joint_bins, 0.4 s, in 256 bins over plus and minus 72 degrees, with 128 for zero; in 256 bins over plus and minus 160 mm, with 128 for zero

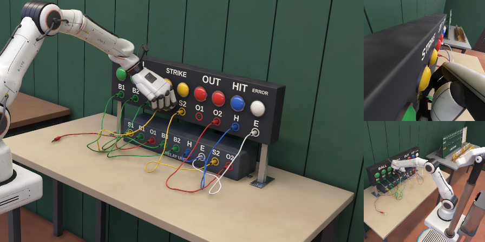R joints -4 33 83 -63 60 113, 807 -74 195, 45 7 -89, 1 -100 -7, 0, tips 24 49 155, 26 78 158, 9 64 89, -14 61 79, -32 59 72. Torso joints 523. Base. Camera -699 -1235 755, 78 55 -30, 60 -80 7

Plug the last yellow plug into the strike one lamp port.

128 123 134 128 128 129 30 128 119 128 126 140 127 128 126 134 128 126 132 128 126 132 128 128 128 128
